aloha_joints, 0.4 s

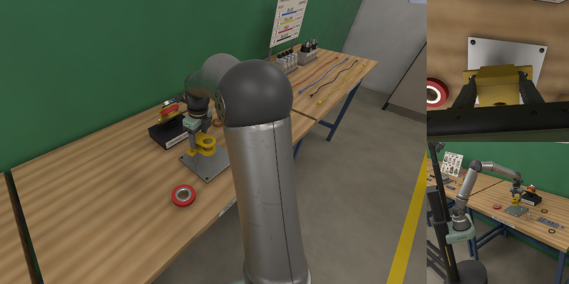R joints -6 23 -4 95 3 60 -40, 568 35 101, 4 3 -100, 66 -75 1, 58. Torso joints 455. Base. Head -15 42. Camera 14 128 593, 72 -20 -67, -26 -96 0
[-0.107, 0.404, -0.067, 1.655, 0.058, 1.043, -0.700, 0.53, 0.455, 0.000, 0.000, 0.000, -0.266, 0.732]

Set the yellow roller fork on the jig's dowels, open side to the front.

[-0.103, 0.418, -0.106, 1.706, 0.082, 0.971, -0.560, 0.44, 0.455, 0.000, 0.000, 0.000, -0.267, 0.732]
